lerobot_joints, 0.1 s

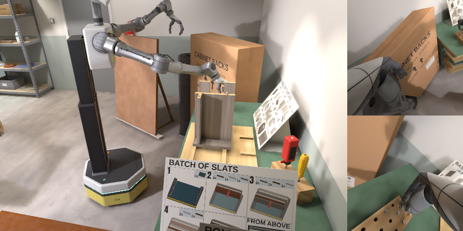R joints 61 45 -72 62 52 -44 51, 845 -352 844, 0 0 -100, 99 -11 0, 0, tips 17 40 134, 17 60 136, 7 48 71, -11 45 63. L joints 67 65 -34 109 78 -96 44, 650 295 1186, -17 0 -98, -97 16 17, 67, tips 12 -9 134, 25 -93 135, 7 -93 136, -12 -93 132. Torso joints 859. Base. Camera 208 -1856 1509, 16 88 -45, 98 -20 -3
{"right_j1.pos": 61.2, "right_j2.pos": 45.2, "right_j3.pos": -72.2, "right_j4.pos": 61.7, "right_j5.pos": 51.9, "right_j6.pos": -44.2, "right_j7.pos": 50.6, "right_grip.pos": 0, "right_thumb_x.pos": 16.8, "right_thumb_y.pos": 40.2, "right_thumb_z.pos": 134.4, "right_index_x.pos": 17.5, "right_index_y.pos": 60.2, "right_index_z.pos": 136.2, "right_middle_x.pos": 6.8, "right_middle_y.pos": 47.9, "right_middle_z.pos": 71.3, "right_ring_x.pos": -10.5, "right_ring_y.pos": 44.6, "right_ring_z.pos": 63.3, "left_j1.pos": 67.0, "left_j2.pos": 65.5, "left_j3.pos": -34.2, "left_j4.pos": 109.0, "left_j5.pos": 78.5, "left_j6.pos": -96.1, "left_j7.pos": 43.8, "left_grip.pos": 65, "left_thumb_x.pos": 11.8, "left_thumb_y.pos": -9.2, "left_thumb_z.pos": 133.8, "left_index_x.pos": 25.0, "left_index_y.pos": -92.9, "left_index_z.pos": 135.4, "left_middle_x.pos": 6.7, "left_middle_y.pos": -92.8, "left_middle_z.pos": 135.5, "left_ring_x.pos": -11.6, "left_ring_y.pos": -93.3, "left_ring_z.pos": 131.6, "t1.pos": 859.4, "forward.pos": 0.0, "left.pos": 0.0, "turn_left.pos": 0.0}

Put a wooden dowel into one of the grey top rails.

{"right_j1.pos": 61.2, "right_j2.pos": 50.7, "right_j3.pos": -70.0, "right_j4.pos": 67.4, "right_j5.pos": 52.0, "right_j6.pos": -48.6, "right_j7.pos": 53.9, "right_grip.pos": 0, "right_thumb_x.pos": 17.9, "right_thumb_y.pos": 44.8, "right_thumb_z.pos": 133.3, "right_index_x.pos": 18.3, "right_index_y.pos": 55.0, "right_index_z.pos": 134.7, "right_middle_x.pos": 6.8, "right_middle_y.pos": 47.4, "right_middle_z.pos": 72.4, "right_ring_x.pos": -10.5, "right_ring_y.pos": 44.6, "right_ring_z.pos": 65.3, "left_j1.pos": 67.0, "left_j2.pos": 65.4, "left_j3.pos": -34.2, "left_j4.pos": 109.1, "left_j5.pos": 78.4, "left_j6.pos": -96.1, "left_j7.pos": 43.8, "left_grip.pos": 65, "left_thumb_x.pos": 12.1, "left_thumb_y.pos": -8.4, "left_thumb_z.pos": 134.2, "left_index_x.pos": 25.7, "left_index_y.pos": -92.2, "left_index_z.pos": 135.4, "left_middle_x.pos": 6.7, "left_middle_y.pos": -92.7, "left_middle_z.pos": 135.5, "left_ring_x.pos": -11.5, "left_ring_y.pos": -93.4, "left_ring_z.pos": 131.6, "t1.pos": 859.4, "forward.pos": 0.0, "left.pos": 0.0, "turn_left.pos": 0.0}
